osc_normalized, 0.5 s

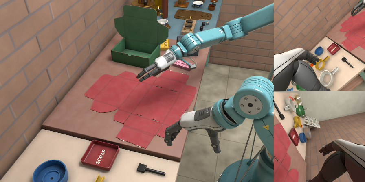R 606 27 171, 68 15 -72, 24 88 41, 96, tips 15 -12 123, 21 106 124, 4 106 125. L 358 440 301, 0 0 -100, -100 0 0, 96, tips 15 12 123, 21 -106 124, 4 -106 125. Base. Camera 327 898 849, 28 -72 -64, -95 -32 -5

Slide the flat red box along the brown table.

[-0.197, -0.329, -0.175, -0.274, 0.613, -0.056, -1.00, 0.000, 0.000, 0.000, 0.000, 0.000, 0.000, 0.000, 0.000, 0.000, 0.000, 0.000, 0.000, 0.000, 0.000, 0.000, -1.00, 0.000, 0.000, 0.000, 0.000, 0.000, 0.000, 0.000, 0.000, 0.000, 0.000, 0.000, 0.000]
